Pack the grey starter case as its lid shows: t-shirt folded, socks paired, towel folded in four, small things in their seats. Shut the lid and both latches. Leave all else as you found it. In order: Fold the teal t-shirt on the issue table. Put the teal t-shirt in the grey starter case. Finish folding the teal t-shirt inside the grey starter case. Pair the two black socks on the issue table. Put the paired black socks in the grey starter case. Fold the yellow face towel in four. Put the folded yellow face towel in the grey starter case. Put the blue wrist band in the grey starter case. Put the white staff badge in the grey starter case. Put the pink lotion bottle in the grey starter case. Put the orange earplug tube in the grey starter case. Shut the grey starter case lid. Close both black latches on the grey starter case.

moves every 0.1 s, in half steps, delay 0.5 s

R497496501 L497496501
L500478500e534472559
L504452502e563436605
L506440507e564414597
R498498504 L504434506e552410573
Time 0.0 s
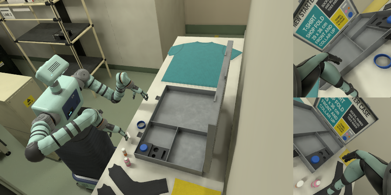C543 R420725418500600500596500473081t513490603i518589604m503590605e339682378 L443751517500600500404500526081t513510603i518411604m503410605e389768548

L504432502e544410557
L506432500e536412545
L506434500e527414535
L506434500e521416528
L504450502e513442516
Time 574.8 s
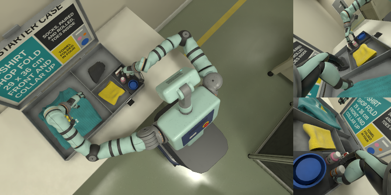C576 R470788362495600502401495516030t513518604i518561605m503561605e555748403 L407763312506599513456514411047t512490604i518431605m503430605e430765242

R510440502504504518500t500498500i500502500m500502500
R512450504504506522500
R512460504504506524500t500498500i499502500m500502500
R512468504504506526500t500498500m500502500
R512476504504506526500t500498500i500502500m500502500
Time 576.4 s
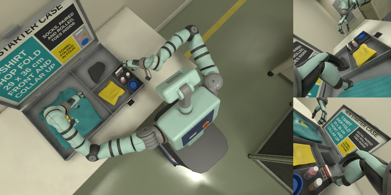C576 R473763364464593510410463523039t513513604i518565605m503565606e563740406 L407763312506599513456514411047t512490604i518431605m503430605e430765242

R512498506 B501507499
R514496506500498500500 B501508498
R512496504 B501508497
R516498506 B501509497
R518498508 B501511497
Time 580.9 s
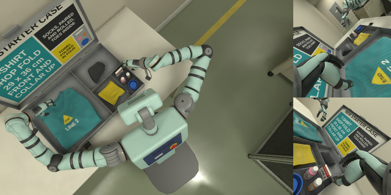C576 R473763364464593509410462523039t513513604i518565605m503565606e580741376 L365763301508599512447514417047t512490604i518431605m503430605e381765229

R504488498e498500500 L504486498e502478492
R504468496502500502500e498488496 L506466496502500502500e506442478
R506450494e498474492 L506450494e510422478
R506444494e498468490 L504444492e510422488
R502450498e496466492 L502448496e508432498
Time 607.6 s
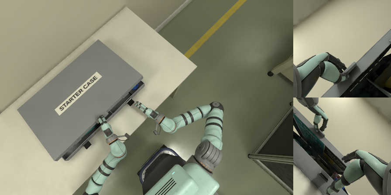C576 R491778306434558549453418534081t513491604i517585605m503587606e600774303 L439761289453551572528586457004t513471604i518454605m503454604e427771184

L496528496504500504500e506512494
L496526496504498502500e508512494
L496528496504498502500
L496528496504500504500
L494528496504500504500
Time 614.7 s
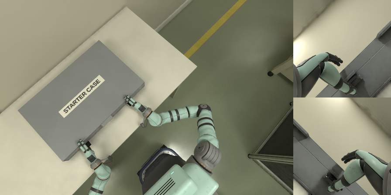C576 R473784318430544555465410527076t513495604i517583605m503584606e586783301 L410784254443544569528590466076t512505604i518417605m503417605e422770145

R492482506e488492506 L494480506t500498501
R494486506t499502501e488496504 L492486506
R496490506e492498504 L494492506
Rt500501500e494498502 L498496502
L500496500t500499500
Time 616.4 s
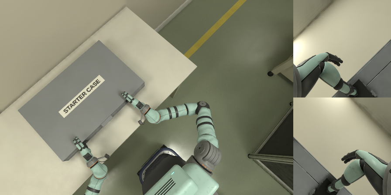C576 R470776321430544555465410527076t513495605i517583605m503584606e582779305 L407776257443544569528590466077t513507604i518417605m503417605e420766147

Lt499491502
R500498500t500503501i500502500m500501500 L498498502t499492502i500499500m501498500
R510496490 L508498492
R524494476t500501501i500503500m500503500 L522494478t500494502i500497500m500497500
R544484462500502500500t500498500e532498496 L540484460500500500500e502492472
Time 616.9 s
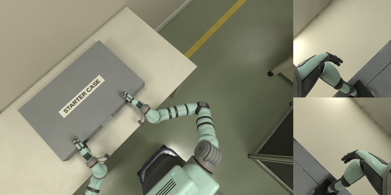C576 R470776322430544555465410528077t513493604i517583605m503584606e582779305 L407776257443545569529589466079t513508604i518417605m503417605e420766147

R558474454496502496500t500496499i500502500m500503500e540488500 L550474446496500496500t500504499i500498500m500497500e500480464
R558466456490500488500t500496499e536476506 L546464446488500490500t500507498i500499500e498468464
R550460464484500480500t500496499i500502500m500502500 L536458452480500484500t500507498i500499500m500497500e492454468
R538460474482500474500 L526460462476500480500t501505499e490444478
R528464482482500474500 L518464470476500480500i500499499e490442486
R518476488488500484500e496512494 L512476482484500488500
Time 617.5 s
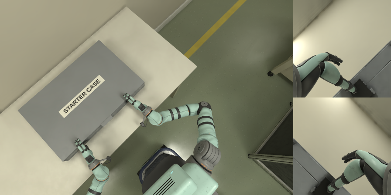C576 R473776318430545555465411528078t513495605i517586605m503586606e586779304 L410776254443545569529589466075t512502606i518414605m504415605e420765143

Re492568464
Re486586448 Li500497499
R500498500500500500500e478588440
Re472584434
Re466580428
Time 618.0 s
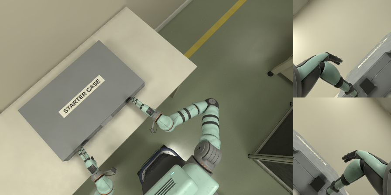C576 R487766308440564548450423540081t513490603i517588604m503589606e593770308 L420766240452564559541577451081t513510604i518413605m503411605e418752135

Re460572422
R504494500498502498500m500501500e456554436 L504492500498500498500e504522502
R510484500492502490500e450524472 L508482498490500492500e520580502
R512472498490502484500e408528460 L512472496484502488500e550662528
R512470498486500480500e370526442 L500472484482500484500t500501500i500498499e572682558
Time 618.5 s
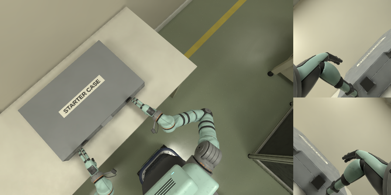C576 R488766308442567546447426541081t513490603i517589604m503589606e588791294 L421766240452567557542575449081t513510603i518413605m503411605e418751135

R512470498480500476500e370496474 L490472478478498480500e540596566
R510468498482500476500e396470510 L494470484478498482500e492504552
R508472502488500482500e430466522 L500474492484498488500e476472534
R508480502492502488500e460476520 L502482496490500492500e482476520
L502488498e492488510
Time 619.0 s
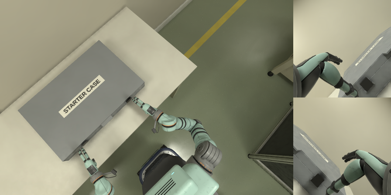C576 R490763308446573543443431545081t513490603i517589604m503589606e572804279 L423762239457573553546568443081t513510603i518413605m503411605e423769138

L502492498498498500500
hold
hold
hold
hold
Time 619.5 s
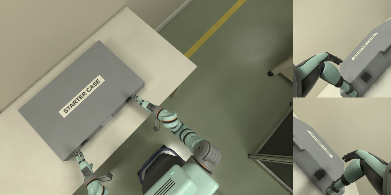C576 R492757307460586531432449553081t513490603i517589604m503590606e549800278 L421757235468586539555551433081t513511603i518415605m503411605e425777149

hold
hold
hold
hold
hold
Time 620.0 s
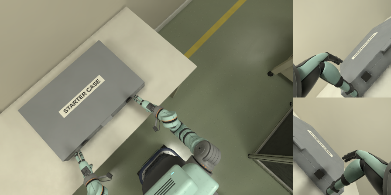C576 R492757307461587531432450554081t513490603i517589604m503590606e548799279 L421757235468587538556550433081t513511603i518415605m503411605e425776149

hold
hold
hold
hold
hold
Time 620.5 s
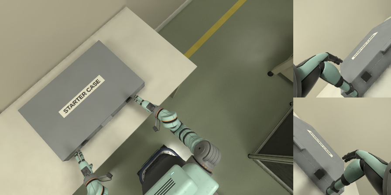C576 R492757307461587531432450554081t513490603i517589604m503590606e548799279 L421757235468587538556550433081t513511603i518415605m503411605e425776149

done
